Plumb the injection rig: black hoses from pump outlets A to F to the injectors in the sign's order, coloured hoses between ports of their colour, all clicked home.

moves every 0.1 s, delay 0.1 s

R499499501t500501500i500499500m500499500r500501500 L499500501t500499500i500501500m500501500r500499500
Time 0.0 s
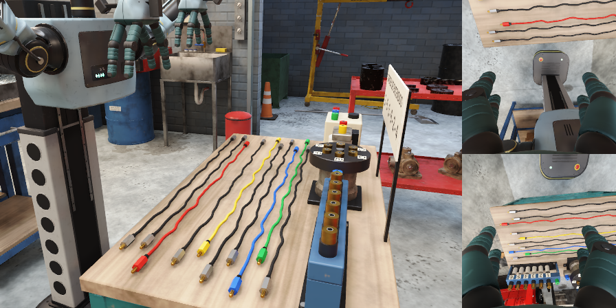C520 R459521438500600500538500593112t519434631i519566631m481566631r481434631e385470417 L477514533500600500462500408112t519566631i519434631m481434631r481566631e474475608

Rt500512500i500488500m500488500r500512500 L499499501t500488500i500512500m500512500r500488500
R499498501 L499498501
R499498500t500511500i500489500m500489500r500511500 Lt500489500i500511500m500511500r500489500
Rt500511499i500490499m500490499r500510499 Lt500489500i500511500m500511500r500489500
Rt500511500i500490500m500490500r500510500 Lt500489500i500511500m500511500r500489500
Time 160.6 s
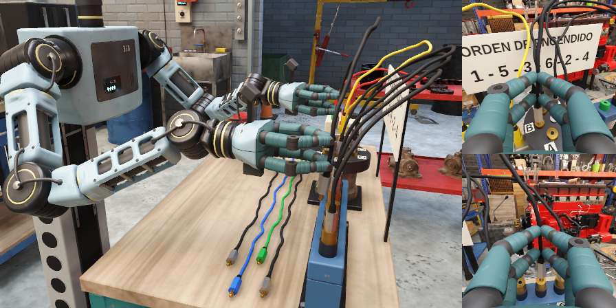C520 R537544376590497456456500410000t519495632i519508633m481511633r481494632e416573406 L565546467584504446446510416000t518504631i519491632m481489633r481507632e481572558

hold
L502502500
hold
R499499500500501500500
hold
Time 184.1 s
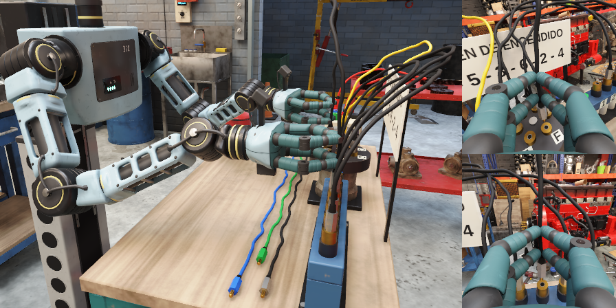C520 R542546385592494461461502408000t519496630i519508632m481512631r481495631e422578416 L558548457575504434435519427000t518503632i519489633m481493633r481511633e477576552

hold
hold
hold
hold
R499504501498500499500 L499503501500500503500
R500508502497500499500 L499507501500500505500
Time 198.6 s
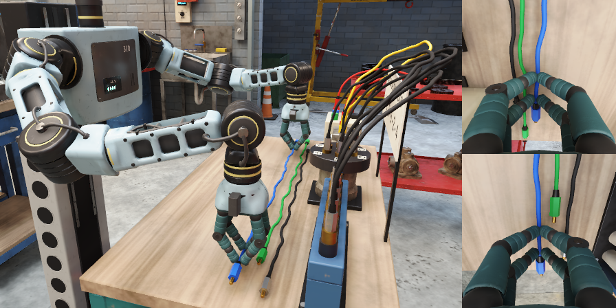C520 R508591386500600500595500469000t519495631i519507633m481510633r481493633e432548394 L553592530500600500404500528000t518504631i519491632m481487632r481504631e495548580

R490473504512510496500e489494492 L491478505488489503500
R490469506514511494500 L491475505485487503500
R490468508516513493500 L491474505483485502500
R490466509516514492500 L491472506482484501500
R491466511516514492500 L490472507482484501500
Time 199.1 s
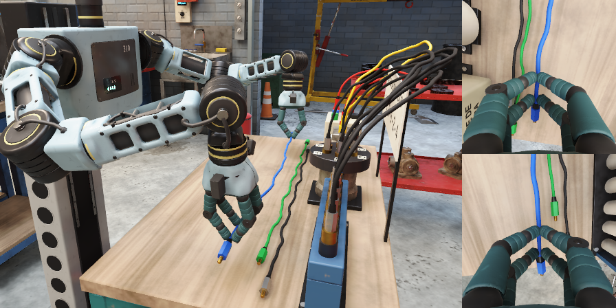C520 R505580388509598517590499456000t519495631i519507633m481510633r481493633e426546390 L550582531498598481401501512000t518504631i519491632m481487632r481504631e492547588

R493466512515514492500 L491472507483484500500
R496467514515514491500 L492472507483484499500
R499469516514514491500 L493472506483484498500
R501470518514514490500 L493472506483484497500
R502471520513514490500 L494472507484484496500
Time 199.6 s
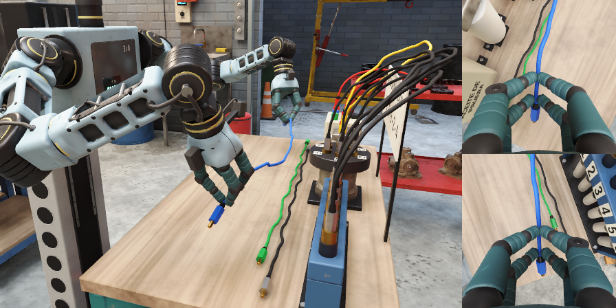C520 R503565394527590534578500438000t519495631i519507633m481510633r481493633e419547388 L547570533507590457401501487000t518504631i519491632m481487631r481504631e485548599

R504472522513514489500 L495472507485484496500
R507474523512513489500 L496471507485484495500
R510476524511513488500 L497472506485484495500
R513478525511513488500 L499472507486484493500
R515481525510513488500 L500472507486484493500
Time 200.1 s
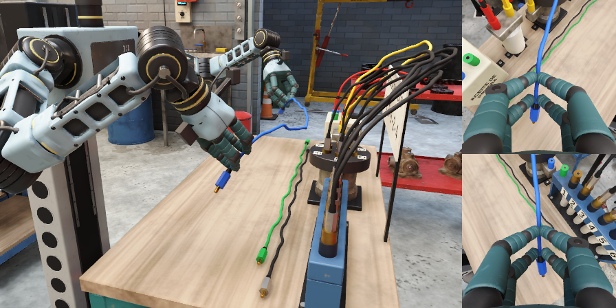C520 R506553403548577542564501423000t519495631i519507633m481510633r481493633e414550388 L545558536525577442407502463000t518504631i519491632m481487631r481504631e476547610

R516483526510513488500 L502472507487485492500
R518485526509512487500 L505473506488485492500
R520488526508512487500 L508474506488485491500
R522490526508512487500 L510475507489485491500
R523493525507512488500 L514478507489485490500e491502504
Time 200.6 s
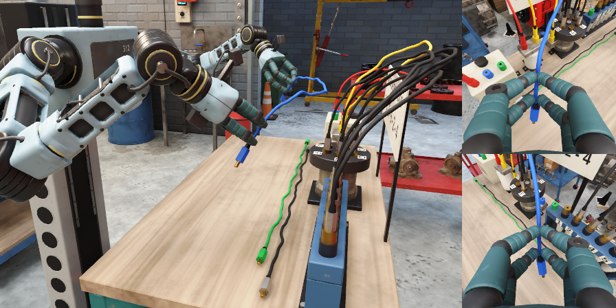C520 R514546414569561540548503413000t519495631i519507633m481510633r481493633e413556390 L548546538547561437419502442000t518504631i519491632m481487631r481504631e468544617

R523494525507512487500 L517480507490485490500
R525496524506511487500 L521485506491485490500
R526499524505511487500 L523488505491486489500
R527501522505511488500 L525493504492486489500
R527503522504511488500 L526496503493486489500
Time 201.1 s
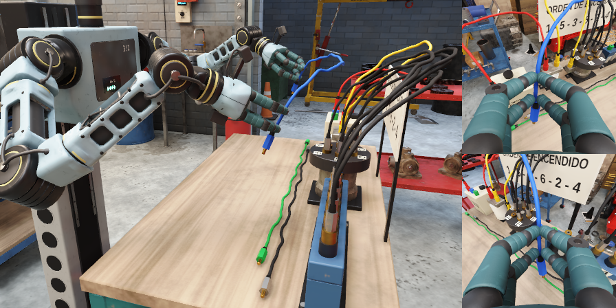C520 R526543425585543531533504406000t519495631i519507633m481510633r481493633e417563397 L557537541569544442434503425000t518504631i519491632m481487631r481504631e466546617

R528504520504511487500 L526500502493485489500
R529506519503511487500 L526503501494485489500
R530509517503510488500 L526506499494485489500
R531511515502510488500 L526508499495485489500
R531513513502510489500 L526510498496485489500
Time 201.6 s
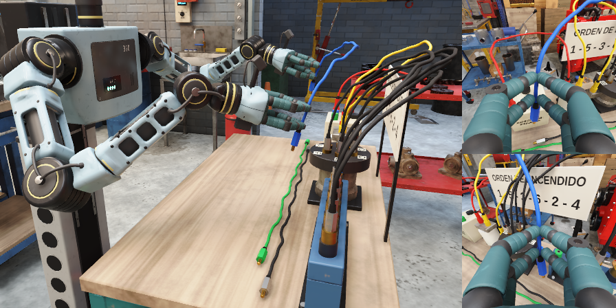C520 R539545433595525519518505402000t519495631i519507633m481510633r481493633e424572408 L569537542585526455452503412000t518504631i519491632m481487631r481504631e468556610

R530514511502511489500 L525512497497485489500
R528514509501511489500 L523512496497485488500
R526515507501511489500 L520512496497486489500
R522514505500509490500 L517511496498487490500
R518513503500508492500 L514510496499489492500
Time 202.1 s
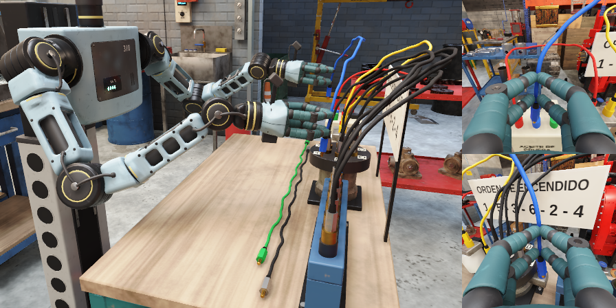C520 R552550437600508505504506400000t519495631i519507633m481510633r481493633e429579426 L580541542596509473473504404000t518504631i519491632m481487631r481504631e470571594

R514510501500506495500 L510508496500491495500e501514471
R510508500500504497500 L507506497500494496500
R506504500 L504503498
R502502500500501499500
hold
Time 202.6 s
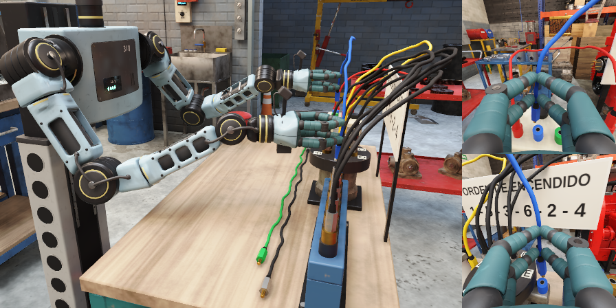C520 R559554438600500497497506400000t519495631i519507633m481510633r481493633e432581436 L586545541599501485485505401000t518504631i519491632m481487631r481504631e470577582

hold
hold
hold
hold
R499499498 L499499498
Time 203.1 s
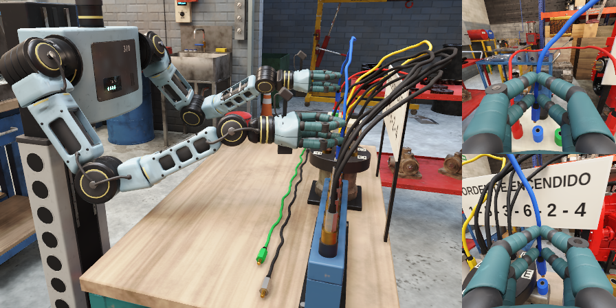C520 R559554438600500496496506400000t519495631i519507633m481510633r481493633e432581437 L586545541599501485485505401000t518504631i519491632m481487631r481504631e470577582

hold
hold
hold
hold
R498502500502500500500 L499501501497500503500
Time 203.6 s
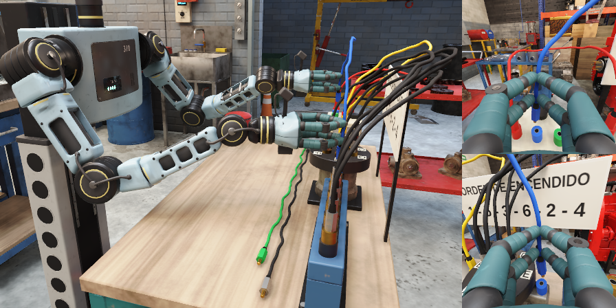C520 R559554438600500496496506400000t519495631i519507633m481510633r481493633e432581436 L586545540599501485485505401000t518504631i519491632m481487631r481504631e470577581

R499506500503500501500e499500499 L499503502495500505500
R499508500504500501500e499501500 L499505503493500507500
R499508500504500501500e499500501 L499506503494500507500
R499507500e499501502 L499505502495500505500
R499505499e499500501 L499504501
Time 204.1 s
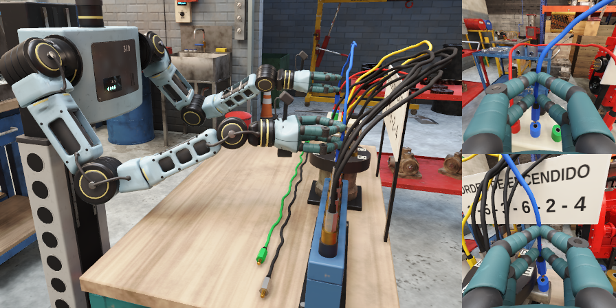C520 R559556438600501496496510401000t519495631i519507633m481510633r481493633e432581437 L586547541599507485485497401000t518504631i519491632m481487631r481504631e471577582

R499505499e500501500 L499504500499500501500
R499505499e499500500 L499505499
R499506500e499501501 L499506499
R499507500e500500501 L500507499
L500505500
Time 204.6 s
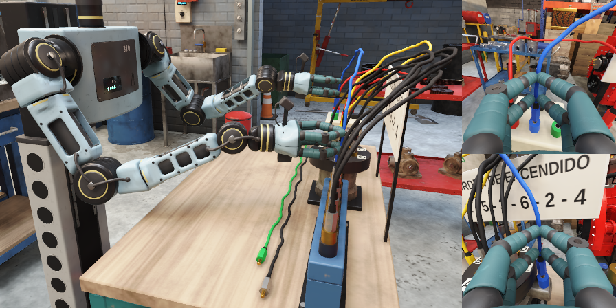C520 R559559438600501496496511401000t519495631i519507633m481510633r481493633e431582437 L586549541598509485485495401000t518504631i519491632m481487631r481504631e470577582

hold
hold
hold
R501506499 L500505500
R501508499 L500507500
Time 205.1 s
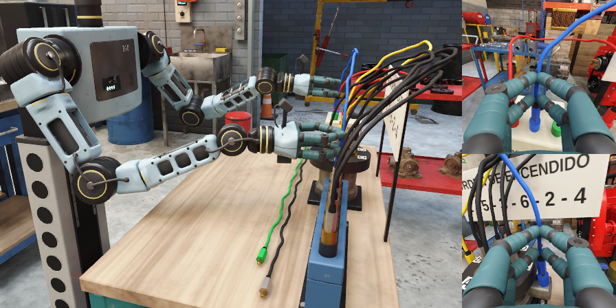C520 R559560438600501497496512401000t519495631i519507633m481510633r481493633e431582437 L586550542599508485485495401000t518504631i519491632m481487631r481504631e470577581

R502510499 L501510500
R503512500 L503512499
R504513500 L504513499
R504515500 L505515500
R502515500 L503514500
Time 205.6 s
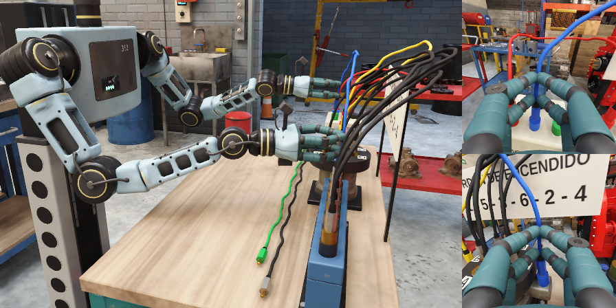C520 R560561438600499497497512401000t519495631i519507633m481510633r481493633e432581438 L586551541599507485485495401000t518504631i519491632m481487631r481504631e469578580

R501514500 L502514501
R503514501 L503511498
R505513500 L505510497
R506514498 L507510497
R506514496 L508511499
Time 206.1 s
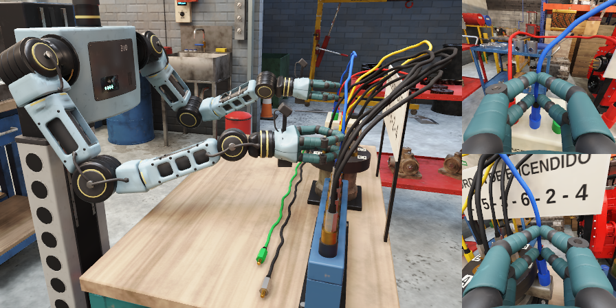C520 R560561438600498497497512401000t519495631i519507633m481510633r481493633e432582439 L586553542599507485485495401000t518504631i519491632m481487631r481504631e469578580

R504514495 L507511501
R503514495 L506511502
R503514497 L505511501
R503513500 L505510499
R502507501 L503507499
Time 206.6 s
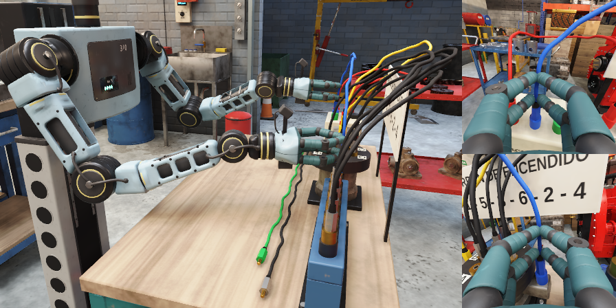C520 R560562437600499497497512401000t519495631i519507633m481510633r481493633e432582438 L586553542599507485485495401000t518504631i519491632m481487631r481504631e469578580

R501503501 L501503499
R499499500 L500499500
R498496500 L498496500
R497496500 L498496500
hold
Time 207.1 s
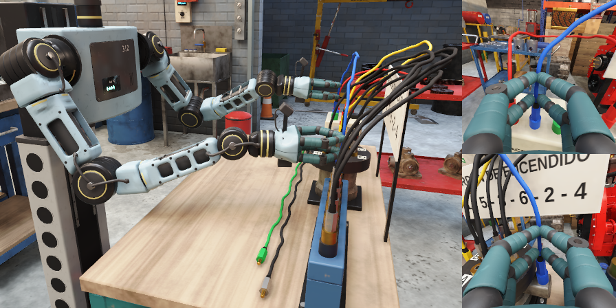C520 R560562437600501496496512401000t519495631i519507633m481510633r481493633e431582438 L586552542598508485485495401000t518504631i519491632m481487631r481504631e469578580

hold
hold
hold
hold
L498498500
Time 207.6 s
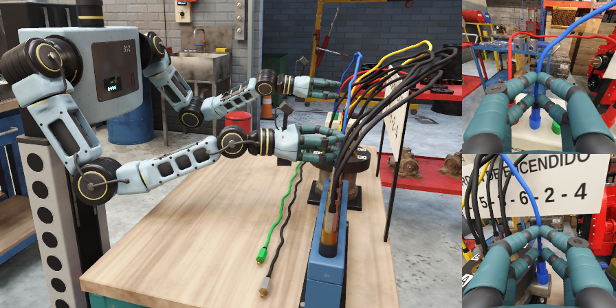C520 R559561438600502496496512401000t519495631i519507633m481510633r481493633e431582438 L586552542598509485485495401000t518504631i519491632m481487631r481504631e469578581

L497497500
hold
hold
hold
R500497499501500507500 L500496500501500507500e512490506
R502497499501500515500t500534474i500452454m500451454r500547454 L502496500502500515500i500547457m500547459r500457457e522482508
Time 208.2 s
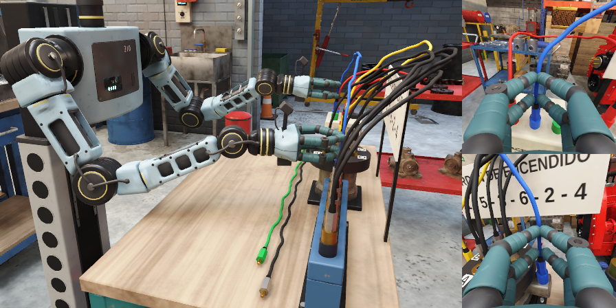C520 R559561438600502496496512401000t519495631i519507633m481510633r481493633e430582438 L586552542598509485485495401000t518504631i519491632m481487631r481504631e469578581

R503496499501500521500t500526482i500460468m500459468r500539468 L503496500503500521500t500477484i500539471m500540472r500465471e529476506
R503496500501500522500t500509494i500481489m500479488r500518489 L502496499503500522500t500494494i500518490m500520490r500487490e529476501
R497496500501500519500t500490499i500507498m500504497r500493498 L496496500503500518500t500512500i500495499m500498499r500510499
R488496500500500514500t500495500i500503499m500500498r500497499 L488495501502500514500t501508501i500496500m500501500r500508500
R474495501500500509500t500483500i500517499m500513498r500485499e495502491 L475494503502500510500t501518501i500484500m500489500r500518500
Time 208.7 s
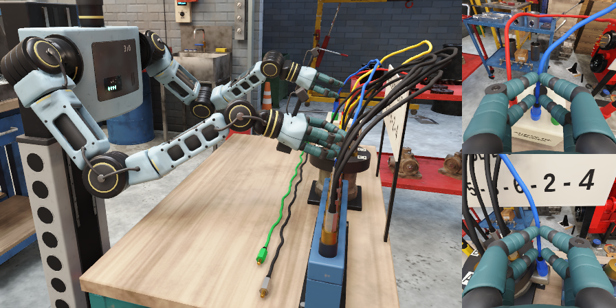C520 R561561437596527496493512401000t519493631i519507632m481510632r481492632e438577434 L587551542593534486487495401000t518507630i519492630m481488631r481507630e478570583

R464494501500500507500t500490501i500508500m500507500r500493500 L465493504501500507500t500511501i500491501m500493501r500510501
R465494501500498505500t500484500i500516500m500516500r500484500 L467493504501502505500t500515500i500485500m500485500r500515500
R470493500500495505500t500491500 L473494503501505505500t500508500m500490500
R476494498500491505500 L480494503502509507500
R478493497499488507500m500504500 L482495503502512509500
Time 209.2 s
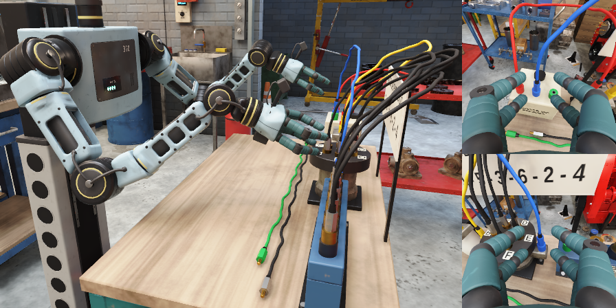C520 R547558438592538499495511401037t519473631i519526631m481526631r481474631e433579430 L574548543588545484484495401038t519528631i519474631m481474631r481526631e476570587

R478493495499485508500 L483493504503516510500
R477493494498482509500 L482493504504518511500
R477494493498481510500 L482494505505519511500
R478494491497481510500 L482496505505519512500
R479495489496481510500 L483497505505520511500
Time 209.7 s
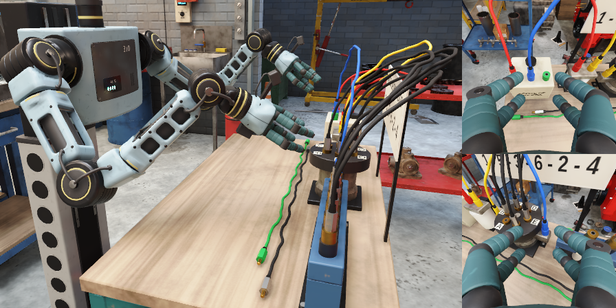C520 R538556437584550519517509402040t519472631i519528631m481528631r481472631e431576421 L567547545574559467461497408041t519528631i519472631m481472631r481528631e477565593

R480496488496481510500 L483499506506520511500
R481497486495482511500 L484502507507520511500
R482499484495483511500 L487506508508520510500
R483500483494483510500 L492510508509520510500
R485501482493483510500 L496514507509519509500
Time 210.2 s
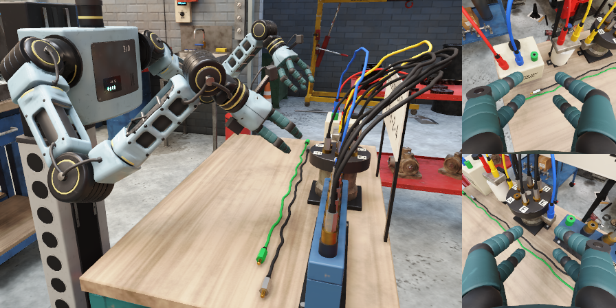C520 R529555432568564536541506409040t519472631i519528631m481528631r481472631e433569411 L560548548551573455436497423041t519528631i519471631m481472631r481528631e480559597

R487503481492483510500 L500515506509519509500
R488504480492483511500 L502516505510519508500
R490506480491484510500 L504516505510520507500
R491507480491485510500 L505516504511520506500
R493508480490485509500 L506516503511520506500
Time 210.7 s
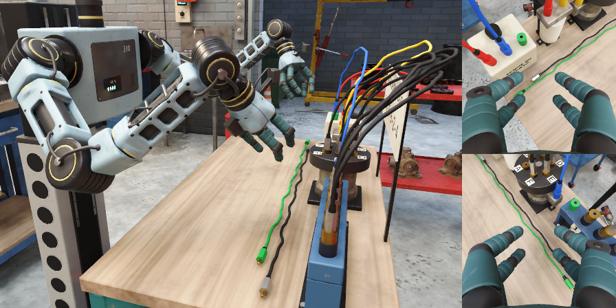C520 R524558424547577542562504422040t519472631i519528631m481528631r481472631e436561405 L560555550528585455417498445041t519528631i519471631m481472631r481528631e485553596

R494509481489485509500e509475489 L506516503512519505500
R495510481489485509500e506473487 L506516502512519504500
R495511481488486509500e506472487 L506516502512519503500e514480491
R496512482488486508500e507474491 L505516501512519503500e513480490
R497514483487486508500 L505516502513519502500
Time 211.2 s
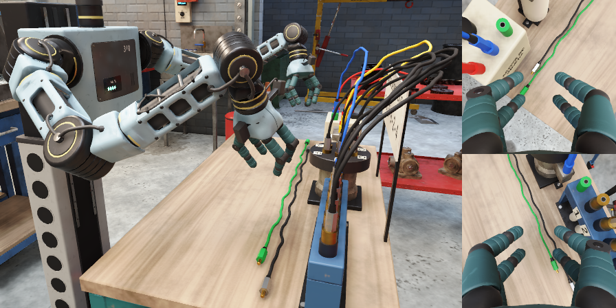C520 R522562415527589537578502437040t519472631i519528631m481528631r481472631e439551400 L563563551509593465404499472041t519528631i519471631m481472631r481528631e491546591

R498515485487486507500 L505516502513519502500
R499516486486487507500 L504517501513520501500
R499517487485487507500 L504517500513520500500
R499518490485487506500 L503517500513520499500
R499518493484488506500 L502516500512520498500
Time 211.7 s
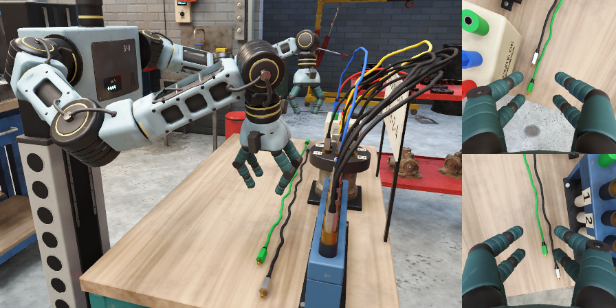C520 R521570408510597522589501454040t519472631i519528631m481528631r481472631e443544400 L566571552499598482400499501041t519528631i519471631m481472631r481528631e496541585

R500517495484488505500 L501514499512519498500
R500515497486490505500 L500512499511517498500
R500513499489492503500 L499510499509514498500
R499508500493495502500
L498502500502504499500
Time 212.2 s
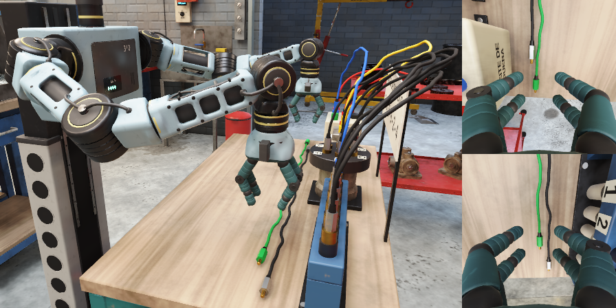C520 R521577406501600504595500468040t519472631i519528631m481528631r481472631e446542403 L566576552499600498403499525041t519528631i519471631m481472631r481528631e498540582

hold
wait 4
L499500500
hold
hold
hold
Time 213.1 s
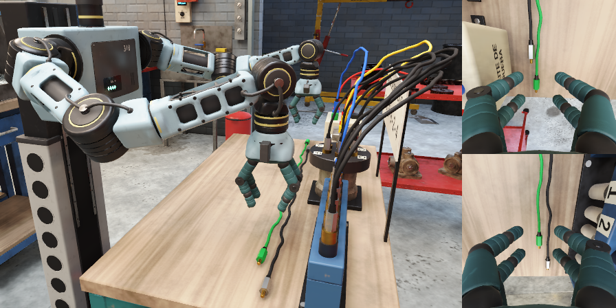C520 R521577406501600500595500470040t519472631i519528631m481528631r481472631e446542403 L566577552500600500404500528041t519528631i519471631m481472631r481528631e497540582

R499503500t500506500i500494500m500494500r500506500 L499506501t500494500i500506500m500506500r500495500
R499506501t500512500i500488500m500488500r500512500 L500512503501501499500t500497499i500505499m500505499
R498510501t500512500i500488500r500512500 L501518505t500485496i500522493m500523493r500478493
R498511501500499500500t500503500i500497500m500497500r500503500 L501520507t500496500i500504500m500505500r500496500
R498512500t500510497i500485495m500485495r500515495 L501521507500501500500t500498501i500502501m500502501r500498501
